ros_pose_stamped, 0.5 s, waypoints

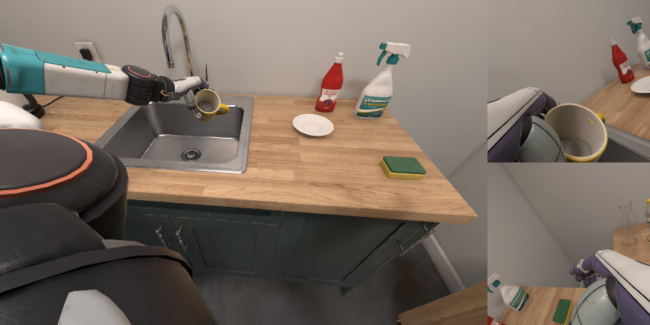R 491 -28 331, 52 74 -42, 76 -63 -18, 93, tips 15 -10 122, 21 103 119, 4 105 123, -13 105 119, -28 101 98. L 391 599 123, 50 -8 -86, -82 -36 -45, 74, tips 15 -2 123, 21 -94 122, 4 -87 123, -13 -86 120, -28 -86 105. Camera 95 64 437, 47 55 -69, 77 -64 0
right_pose: {position: {x: 0.4910, y: -0.0278, z: 0.3312}, orientation: {x: -0.782, y: -0.316, z: -0.449, w: 0.294}}
right_gripper: {position: 0.0931}
right_thumb: {thumb_x: 0.0148, thumb_y: -0.0097, thumb_z: 0.1220}
right_index: {index_x: 0.0213, index_y: 0.1034, index_z: 0.1191}
right_middle: {middle_x: 0.0039, middle_y: 0.1051, middle_z: 0.1229}
right_ring: {ring_x: -0.0126, ring_y: 0.1054, ring_z: 0.1195}
right_little: {little_x: -0.0284, little_y: 0.1015, little_z: 0.0984}
left_pose: {position: {x: 0.3912, y: 0.5988, z: 0.1230}, orientation: {x: -0.789, y: 0.555, z: -0.238, w: 0.115}}
left_gripper: {position: 0.0737}
left_thumb: {thumb_x: 0.0151, thumb_y: -0.0018, thumb_z: 0.1231}
left_index: {index_x: 0.0206, index_y: -0.0938, index_z: 0.1218}
left_middle: {middle_x: 0.0040, middle_y: -0.0873, middle_z: 0.1231}
left_ring: {ring_x: -0.0127, ring_y: -0.0859, ring_z: 0.1196}
left_little: {little_x: -0.0278, little_y: -0.0859, little_z: 0.1053}

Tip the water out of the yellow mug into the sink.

right_pose: {position: {x: 0.4909, y: -0.0283, z: 0.3312}, orientation: {x: -0.782, y: -0.316, z: -0.449, w: 0.295}}
left_pose: {position: {x: 0.3913, y: 0.5983, z: 0.1243}, orientation: {x: -0.714, y: 0.641, z: -0.152, w: 0.235}}
left_gripper: {position: 0.0582}
left_thumb: {thumb_x: 0.0178, thumb_y: -0.0464, thumb_z: 0.1135}
left_index: {index_x: 0.0206, index_y: -0.0792, index_z: 0.1238}
left_middle: {middle_x: 0.0045, middle_y: -0.0703, middle_z: 0.1209}
left_ring: {ring_x: -0.0124, ring_y: -0.0823, ring_z: 0.1195}
left_little: {little_x: -0.0278, little_y: -0.0866, little_z: 0.1050}
